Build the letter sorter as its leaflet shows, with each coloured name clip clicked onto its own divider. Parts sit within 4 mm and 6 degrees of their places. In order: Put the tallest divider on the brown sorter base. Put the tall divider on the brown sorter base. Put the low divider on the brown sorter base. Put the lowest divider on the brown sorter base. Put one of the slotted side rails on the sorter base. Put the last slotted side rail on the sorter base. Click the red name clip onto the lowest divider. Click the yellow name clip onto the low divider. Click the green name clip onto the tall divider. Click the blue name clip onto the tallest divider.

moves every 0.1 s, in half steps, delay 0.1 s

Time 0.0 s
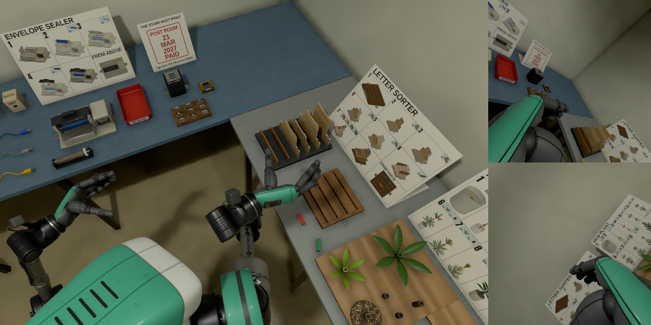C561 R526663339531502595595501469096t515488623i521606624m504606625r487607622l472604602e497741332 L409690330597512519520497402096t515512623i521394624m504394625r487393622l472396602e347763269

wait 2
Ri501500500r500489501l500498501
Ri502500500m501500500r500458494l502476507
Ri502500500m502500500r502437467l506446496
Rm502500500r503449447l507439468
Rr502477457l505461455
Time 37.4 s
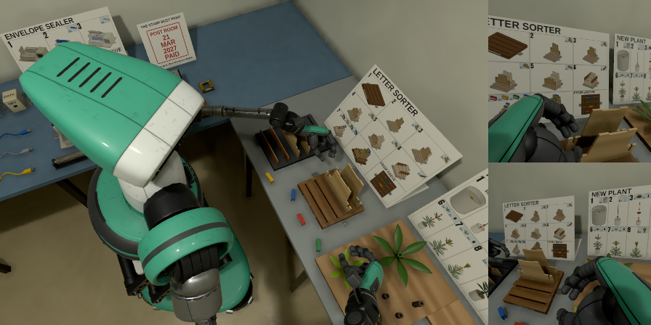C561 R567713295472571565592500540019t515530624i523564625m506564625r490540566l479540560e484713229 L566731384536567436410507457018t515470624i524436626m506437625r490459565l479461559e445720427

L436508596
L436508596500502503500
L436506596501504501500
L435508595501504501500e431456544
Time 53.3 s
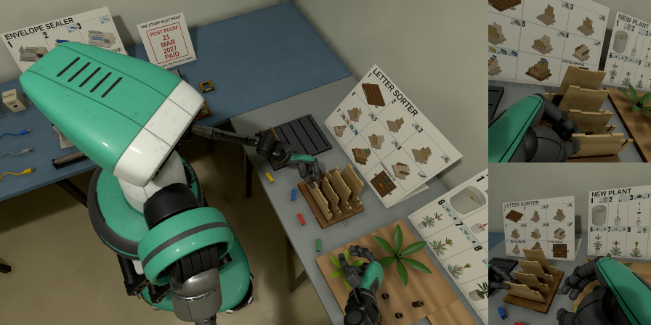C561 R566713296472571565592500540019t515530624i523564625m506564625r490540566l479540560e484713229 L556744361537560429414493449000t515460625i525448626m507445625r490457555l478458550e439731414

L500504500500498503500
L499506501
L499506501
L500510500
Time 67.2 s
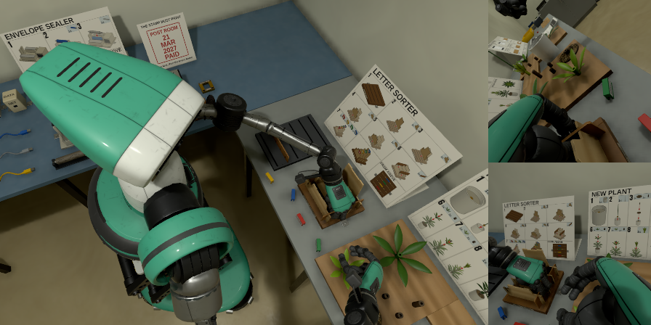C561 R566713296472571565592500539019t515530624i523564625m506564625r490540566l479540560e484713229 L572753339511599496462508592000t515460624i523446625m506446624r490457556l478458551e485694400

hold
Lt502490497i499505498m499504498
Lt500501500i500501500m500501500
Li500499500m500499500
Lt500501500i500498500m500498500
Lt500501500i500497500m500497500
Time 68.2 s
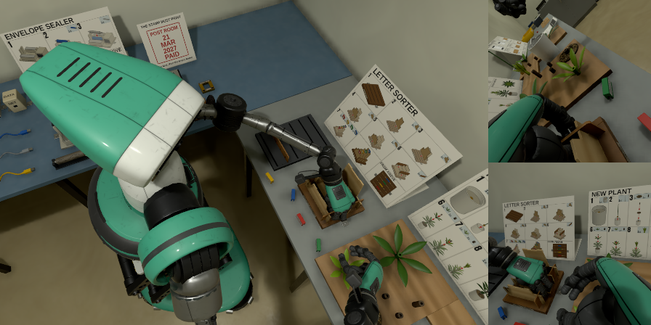C561 R567713296472571565592500539019t515530624i523564625m506564625r490540566l479540560e484713229 L572753339511599496462508592010t515465624i523440625m506440625r490458558l478459552e485694400

Ll500500504
Lr500500504l500500503
Lm500499501r500500502l500500502
Lr500500502
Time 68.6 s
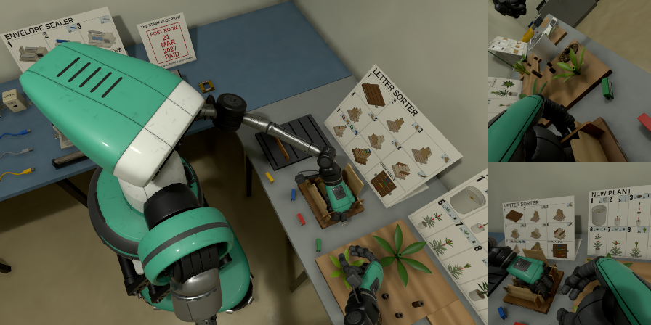C561 R567713296472571565592500539019t515530624i523564625m506564625r490540566l479540560e484713229 L572753339511599496462508592013t515467624i524439625m506439625r490459564l478460557e485694400

Ll500500502
R495502515497500500500 L500484500r500500502
R487508539492500497500 L500458500l501500501
R478516568489500494500 L498434504499498501500e507456529
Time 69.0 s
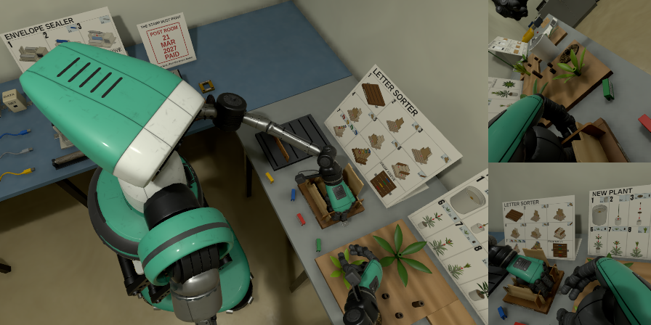C561 R566713297472572564592500539019t515530624i523564625m506564625r490540566l479540560e484713229 L572751339511599496462508592014t515467624i524439625m506438626r490459566l478461559e485693400

R470522589485500492500 L492420510499496501500e504448540
R467524600483502491500 L477426529496490504500t500503500i500498500m500498500e490458566
R467524606482502489500 L455442555488480508500e464480597
R465524607482502489500 L438460578482472513500i500498500e442490618
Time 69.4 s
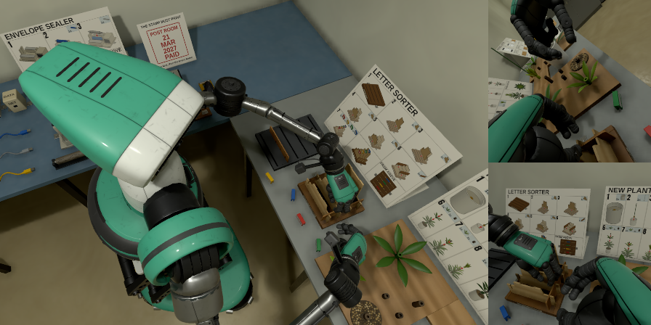C561 R561718315477579556592499539019t515530624i523564625m506564625r490540566l479540560e486710229 L569737342510599495457509590016t515469624i524438625m506437626r490459566l479461559e485685408

R467522609482502489500e569476510 L431464590480468513500e428492617
R465526607482502489500e578486526 L431468593480468513500e419494607
R467526606482502489500e580510552 L435468595481468515500e413492595
R468526605482502489500e573538580 L440466598481468515500e411490581
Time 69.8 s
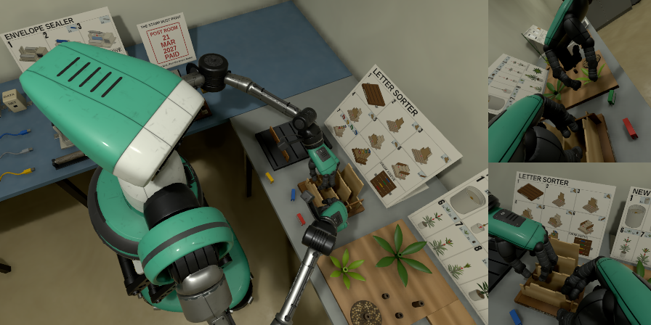C561 R554724336483587546592498539019t515530624i523564625m506564625r490540566l479540560e499706230 L555730359504598483438516577019t515470624i524436625m506436626r490459566l479461559e472683431

R468524608482500489500 L446466601481468515500e410490571
R467524609482500489500 L448468604479466516500e408490562
R464524609482500489500 L451468604479466516500e408490551
R462524607479500489500 L453468605481468515500e407490544
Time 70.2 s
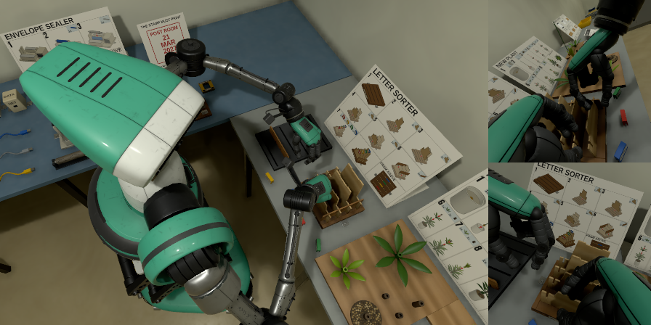C561 R548729356489593535592497539019t515530624i523564625m506564625r490540566l479540560e512716249 L544723378500595470421518558019t515470624i524436625m506436626r490459566l479461559e454681446

R465522607481500488500 L454466604481468515500e408486535
R465526607482500489500 L454468604481468515500e412484528
R464526606482502489500 L457466604481468515500
R464526606482502489500 L458468606481468515500
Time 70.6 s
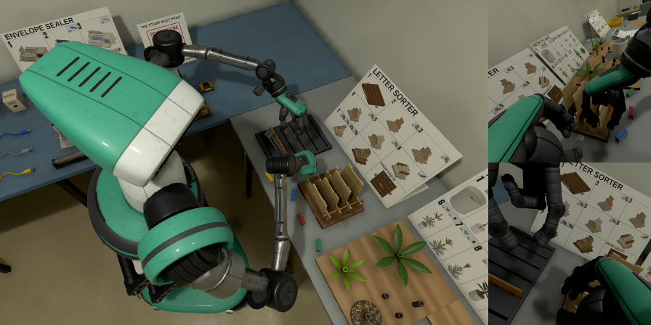C561 R540735380497598520592495539019t515530624i523564625m506564625r490540566l479540560e517723282 L534715401500590456407516533019t515470624i524436625m506436626r490459566l479461559e431677455

R465526605482500489500 L462466607481466515500
R467526606482500489500 L465468610481466515500
R467526606482500489500 L469468609482468513500
R467526606483500491500e480468615 L474468611482468513500
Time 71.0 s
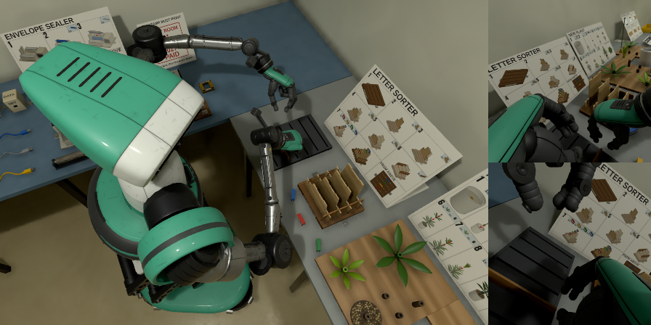C561 R534741401504600507592494539019t515530624i523564625m506564625r490540566l479540560e515721307 L527708423503584445401510509019t515470624i524436625m506436626r490459566l479461559e418675456

R467528603483500491500e489448610 L478468609482470513500
R470524592486502491500e495436599 L483472600484472512500
R477520575488502492500e492438583 L486478580487476509500
R488514549e489458556 L492484553490484507500
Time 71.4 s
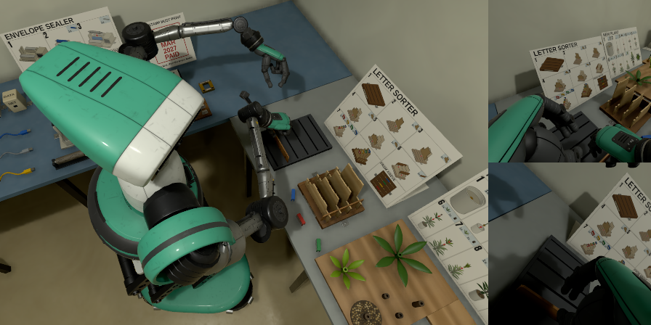C561 R528745418510599497592492539019t515530624i523564625m506564625r490540566l479540560e513713323 L524703441508578438400502491019t515470624i524436625m506436626r490459566l479461559e413673456

R495506521497500500500e493480525 L496490525
R500502503
hold
hold
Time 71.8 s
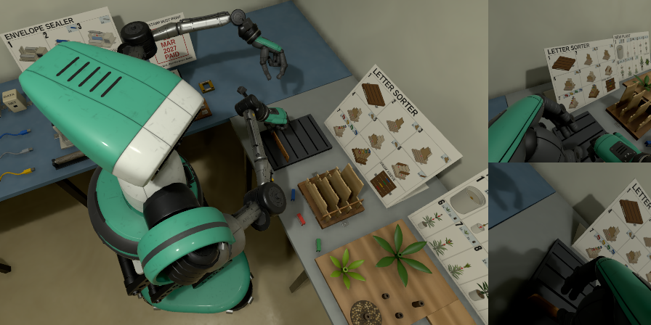C561 R527747422511599494592493539019t515530624i523564625m506564625r490540566l479540560e511707331 L523702446509576435401500486019t515470624i524436625m506436626r490459566l479461559e412672456

R497518500504500502500e507502493
R494538497504498502500e513502488
R496548496504498502500e513498491
R500544497e509494495
